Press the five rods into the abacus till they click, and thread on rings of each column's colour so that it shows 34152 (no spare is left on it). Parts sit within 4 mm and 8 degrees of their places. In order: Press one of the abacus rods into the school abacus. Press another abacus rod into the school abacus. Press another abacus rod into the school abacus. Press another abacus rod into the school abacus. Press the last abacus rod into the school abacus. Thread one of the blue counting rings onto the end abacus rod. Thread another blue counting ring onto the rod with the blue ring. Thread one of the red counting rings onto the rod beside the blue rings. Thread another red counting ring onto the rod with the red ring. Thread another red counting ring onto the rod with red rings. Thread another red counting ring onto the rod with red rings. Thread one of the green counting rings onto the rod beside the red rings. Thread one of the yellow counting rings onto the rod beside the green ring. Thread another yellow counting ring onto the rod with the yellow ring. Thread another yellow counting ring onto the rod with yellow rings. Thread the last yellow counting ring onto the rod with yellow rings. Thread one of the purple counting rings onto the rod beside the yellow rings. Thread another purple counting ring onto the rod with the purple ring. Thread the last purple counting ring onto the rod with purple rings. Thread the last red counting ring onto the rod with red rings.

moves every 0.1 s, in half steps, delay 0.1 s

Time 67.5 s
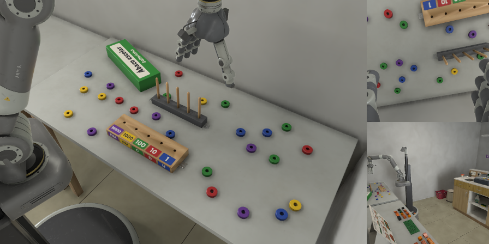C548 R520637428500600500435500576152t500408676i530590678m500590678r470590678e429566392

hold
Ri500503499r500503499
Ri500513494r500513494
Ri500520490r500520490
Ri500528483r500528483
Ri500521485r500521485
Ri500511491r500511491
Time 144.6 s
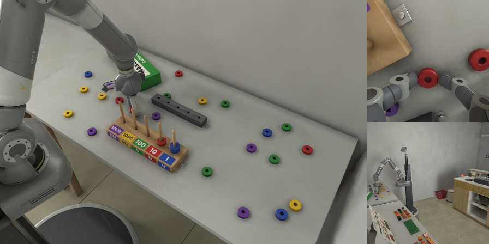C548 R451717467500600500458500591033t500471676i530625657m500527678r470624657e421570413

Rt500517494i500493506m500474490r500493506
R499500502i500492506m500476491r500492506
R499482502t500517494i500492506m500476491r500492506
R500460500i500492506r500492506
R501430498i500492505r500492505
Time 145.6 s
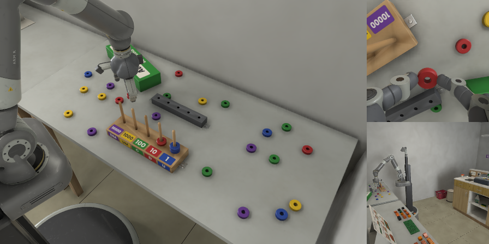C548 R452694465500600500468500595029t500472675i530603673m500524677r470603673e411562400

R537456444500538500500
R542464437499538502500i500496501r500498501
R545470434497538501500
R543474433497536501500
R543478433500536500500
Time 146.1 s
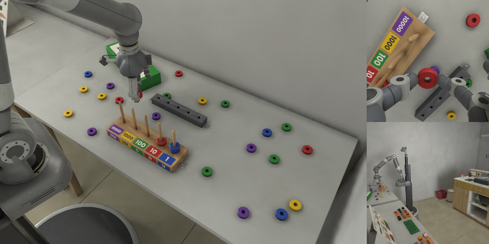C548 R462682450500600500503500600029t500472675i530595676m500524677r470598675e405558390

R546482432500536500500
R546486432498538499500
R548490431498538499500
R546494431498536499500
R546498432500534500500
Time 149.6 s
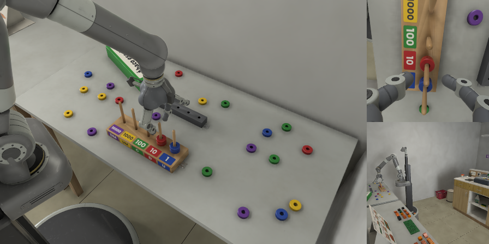C548 R481686420500600500553500585046t500464676i530622660m500533678r470620661e409558386

R445470570499464502500i500501499r500503497
R438488580499464502500
R435496581499466502500r500503497
R436506580500466500500r500503497
R438516580500464500500r500503497
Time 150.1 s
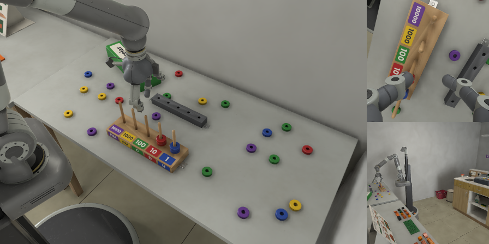C548 R467678439500600500522500598046t500464676i530624657m500534678r470618663e402557385

R439528578502464501500r500503497
R440538575502464501500r500504496
R443550569502464501500
R449560565502466501500r500506495
R450566563502466501500
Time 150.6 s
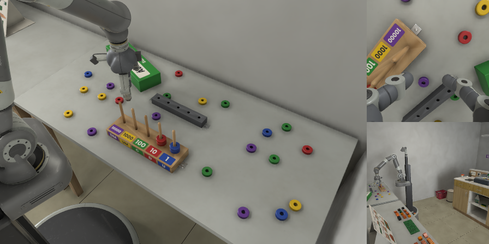C548 R450686460500600500487501599046t500464676i530624657m500534678r470615665e405559395

R450566562502466501500
R453566560502468501500r500505496
R456564558502470501500r500505496
R466550544503476499500r500505496
R475532529503484499500r500504496
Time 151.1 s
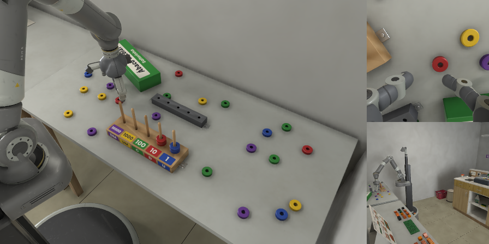C548 R437705478500600499457501590046t500464676i530624657m500534678r470620661e413566412

R488514514502492501500r500503497
hold
hold
hold
hold
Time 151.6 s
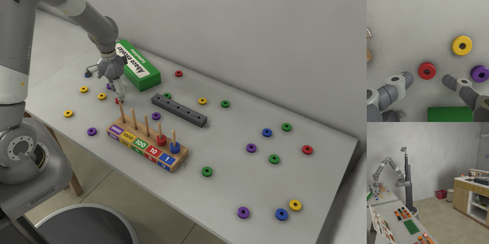C548 R434709482500600500450500586046t500464676i530624657m500534678r470624657e414569416

hold
R500512500
R502526501
R502532501
R501530498t500504500m500497500
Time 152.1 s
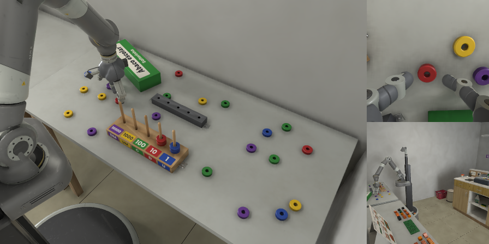C548 R434713482500600500450500587046t500464676i530624657m500534678r470625657e415570418

R501522498m500496500
R500514500t500505500
Rt500504500m500496500
Rt500504500m500496500
Rt500505500m500496500
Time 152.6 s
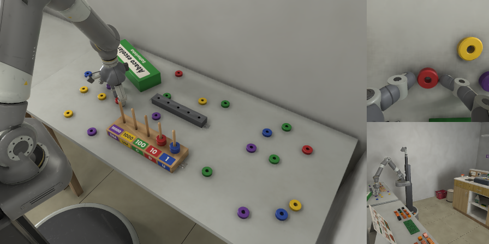C548 R434717481500600500450500587038t500468676i530624657m500529678r470625657e416572421

Rm500496500
Rt500505500m500496500
Rt500501500m500500501
R499504502t500507498i500497502m500491497r500497503
Rt500513496i500493505m500482494r500493506
R500500500t500518494i500492506m500475490
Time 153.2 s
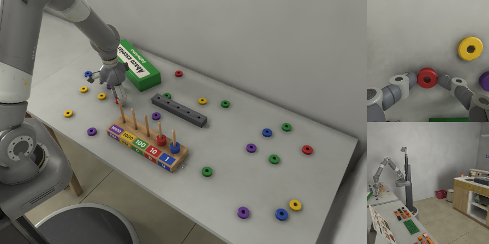C548 R434717481500600500450500587031t500470676i530622659m500525677r470624658e416572421

R500486500502504501500i500492506m500477491r500492506
R504466495502510501500t500518494i500492506m500476490r500492506
R518444477500520500500i500492505r500492506
R532432459500528500500i500492505r500492505
R542432446500532500500i500492505r500492505
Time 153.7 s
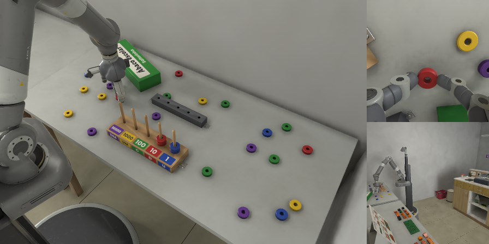C548 R437708478500600500460500592029t500472675i530610668m500524677r470611668e414568415

R546434441500534500500i500492504r500492505
R546434441497534501500i500492504r500492505
R547436440497534501500i500493504r500493503
R550440438498534499500
R551444435498534499500i500495503r500497501
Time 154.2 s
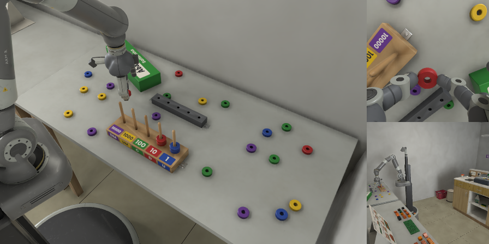C548 R449689462500600501492499600029t500472675i530599674m500524677r470599675e407560398

R552452433499534502500r500496502
R557460431499536502500
R559470427498536499500
R560478425498534499500
R560486423498534499500
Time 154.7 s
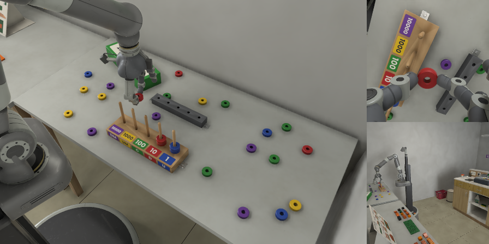C548 R464678442500600501525499597029t500472675i530595676m500524677r470595676e402557386

R563494422497534501500
R562498424498534499500
R558502429498532499500
R540510447500522500500
R523518471500512500500
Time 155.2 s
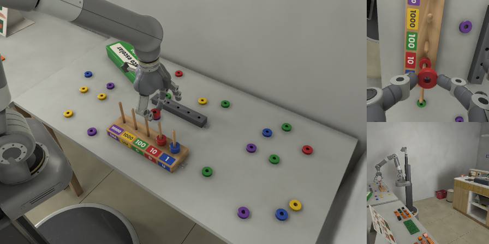C548 R480677421500600500554500584029t500472675i530595676m500524677r470594677e404557383

R510512487
hold
R500500500
R499500502498500499500
hold
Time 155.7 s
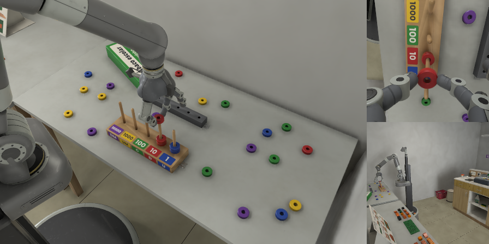C548 R482679418500600500557500582029t500472675i530595676m500524677r470594677e406557384

hold
R500508500
R500518500
R500520500
R500520500
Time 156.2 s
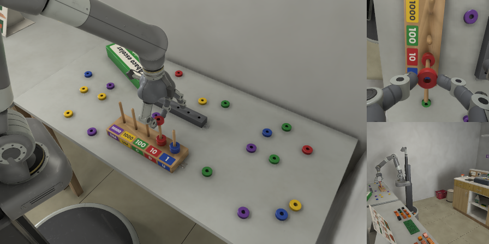C548 R482682419500600500557501582029t500472675i530595676m500524677r470594677e407558385

R500528500
R500538500
R500554500
R500564500
R500558500
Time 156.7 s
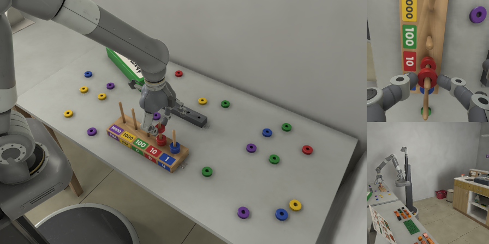C548 R482693419500600500557501582029t500472675i530595676m500524677r470594677e413559388

R500544500t500513496m500481493
R498526499t500504499m500493498
R500510500t500499500m500501500
R500502500t500498500m500502500
Rt500497500m500503500
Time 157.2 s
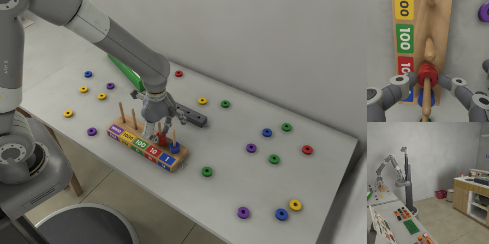C548 R482701419500600500557500582032t500471676i530595676m500526678r470594677e419562392

R500500500t500496500m500503500
hold
R500496500t500497500i500512494m500504500r500513493
R500480500t500497500i500519489m500505500r500517491
R500458500i500519488r500517490
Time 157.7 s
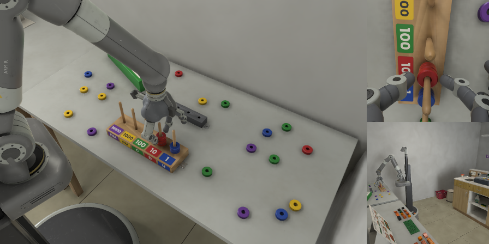C548 R482701419500600500557500582041t500466676i530601674m500531678r470601674e419562392

R500428500t500498500i500516489r500516489
R501408503500496500500i500512492r500514490
R503412519500482500500i500509493r500510492
R507430540500470500500r500505495
R514460569500464500500i500502498r500503497
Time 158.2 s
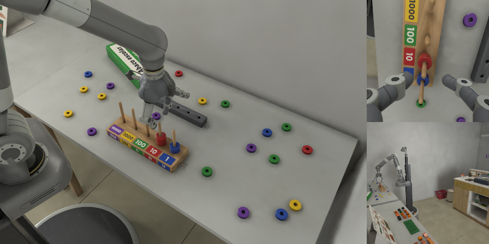C548 R483680422501600500549499587046t500464676i530622659m500534678r470622660e408558385

R520484591500462500500i500504496r500503497
R522498603500464500500r500503497
R523502605501464498500r500503497
R521500604501464498500r500503497
R521500604501464498500r500503497
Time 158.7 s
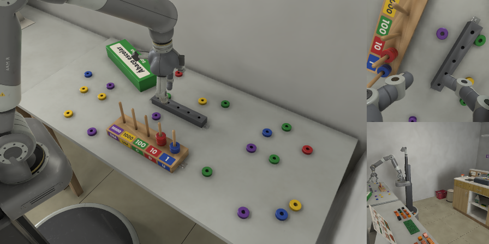C548 R489676447501600500516499599046t500464676i530622660m500534678r470619662e416561394

R520504606501464498500
R519510604502464496500r500503497
R515518604503464497500r500503497
R512526600503464499500r500503497e534544560
R508536599501462498500r500504496
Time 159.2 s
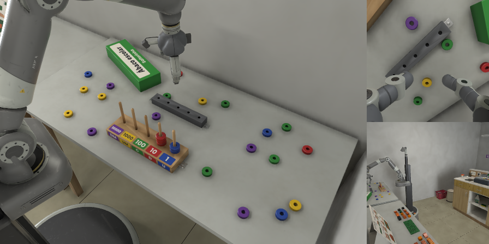C548 R494679477502600501481499598046t500464676i530622660m500534678r470616664e428571409

R505546597502462496500
R503552592503464497500r500506495
R500556589503464497500
R499560586502464496500
R499562586501464498500r500505496
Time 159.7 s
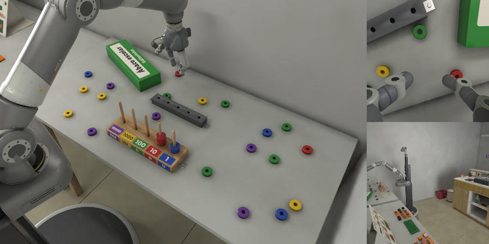C548 R496693503503600502447500585046t500464676i530622660m500534678r470618663e437587426

R499562586503464499500r500505496
R498560582503466497500r500505496
R499546565503474497500r500504496
R499530543503482499500
R502514520
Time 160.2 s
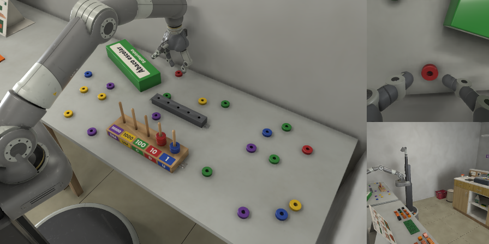C548 R495708524503600503425500566046t500464676i530622660m500534678r470623659e443608441

hold
hold
hold
hold
hold
R500512500
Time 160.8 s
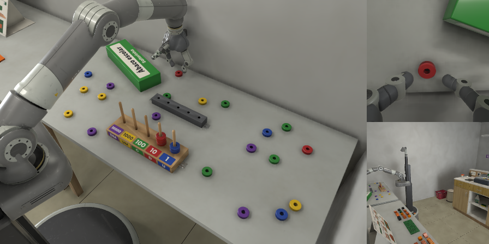C548 R495709525503600504423500564046t500464676i530622660m500534678r470624657e443611443

R502526501
R502532501
R500530500t500504500i500503497m500497500
R501522498t500505500m500496500
R501514498m500496500
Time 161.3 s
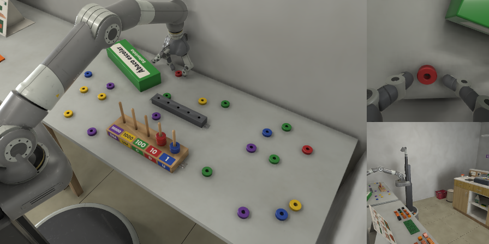C548 R496715525503600504423500564045t500465676i530622660m500533678r470624657e444614444

Rt500505500m500496500
Rt500504500m500496500
Rt500504500m500496500
R497504501t500505500m500496500
Rm500496500
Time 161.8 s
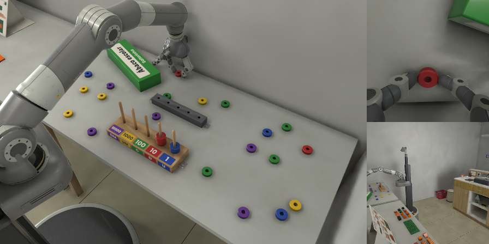C548 R496717525503600504423500564034t500470676i530621660m500527678r470624657e444615444

Rt500501500m500499500
Rt500506498i500502498m500490497r500497503
Rt500513496i500498502m500481493r500493506
R497502501t500518494i500494504m500475490r500493506
R498484499500504500500i500493506m500477491r500492506
R499464491500510500500t500518494i500492506m500476491r500492506
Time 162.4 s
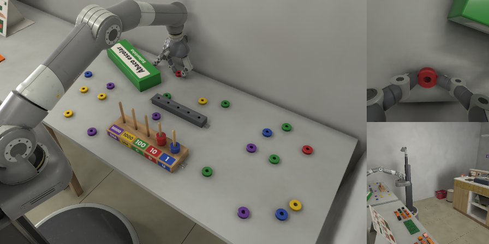C548 R496717525503600504424500565028t500472675i530616664m500524677r470618662e444615444

R501444466502522501500i500492505r500492506
R502434438502532501500i500493505r500492505
R502432423500534500500i500495503r500492505
R502436418497536501500i500495503r500492505
R503438416499536502500i500498501r500492505
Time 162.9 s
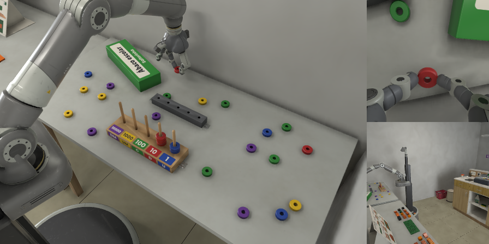C548 R496701511505600504442500582028t500472675i530606671m500524677r470606671e441598435

R503438415499536502500i500497501r500493503
R501438414497536501500
R500444413497536501500i500496502r500497501
R497450410497536501500i500495502r500497501
R494456406499538502500
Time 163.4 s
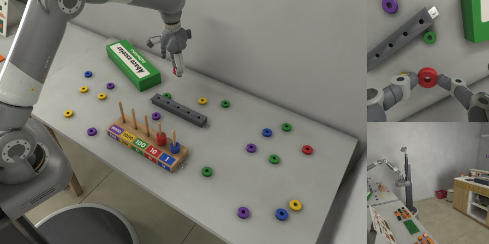C548 R496684487505600502474499597028t500472675i530601674m500524677r470597675e432579419

R492466406499538502500i500496502
R488476404497536501500i500497501
R485484401497536501500
R482490399497536501500
R480496398497536501500
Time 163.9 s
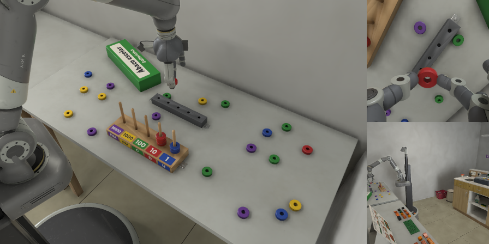C548 R492677460506600500510499600028t500472675i530595676m500524677r470595676e421566404

R480500398499536502500
R478500397499536502500
R478500397497536501500
R479500400497534501500
R480502407497532501500
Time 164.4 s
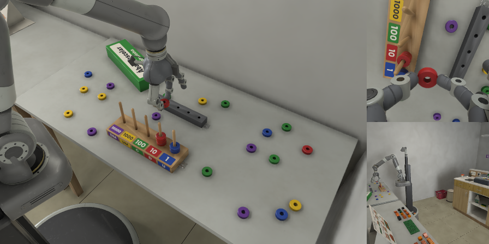C548 R485677432505600498543499590028t500472675i530595676m500524677r470595676e410559390

R486510431500524500500
R491516459500514500500
R498512484497506501500
hold
R500500500
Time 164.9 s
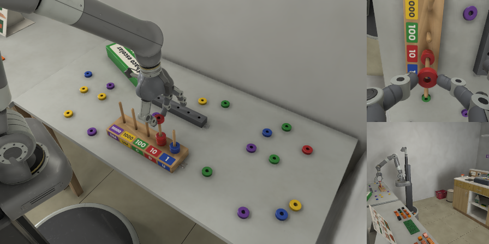C548 R483679419504600497557500582028t500472675i530595676m500524677r470595676e404557384

hold
R500502500
R499508502
R499514502
R500518500
R501518498
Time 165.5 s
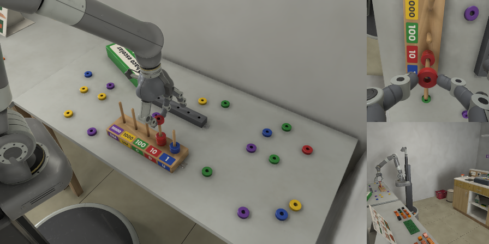C548 R482681419504600497557500582028t500472675i530595676m500524677r470595676e405557384

R500522500
R500528500
R500542500
R500556500
R500552500
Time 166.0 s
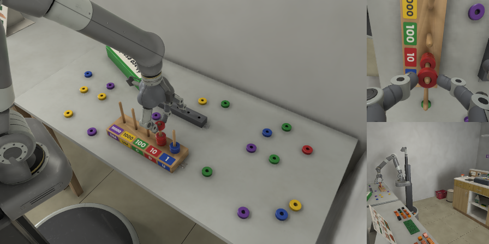C548 R482689419504600497557500582028t500472675i530595676m500524677r470595676e410559387

R500538500t500513496m500481494
R498520499t500504499m500494499
R498510499t500499500m500501500
Rt500498500m500502500
Rt500497500m500502499
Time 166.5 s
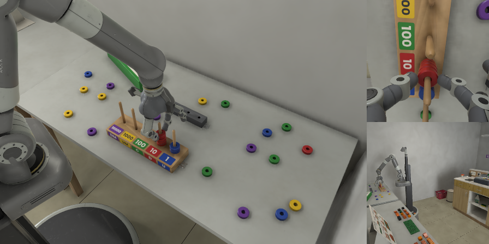C548 R482698419504600497557500582030t500472676i530595676m500526678r470595676e415561391

Rt500496500m500503500
Rt500496500m500503500
Ri500510495m500503500r500510495
R502498501t500497500i500517491m500504500r500516491
R505484498t500497500i500517490m500504500r500517490
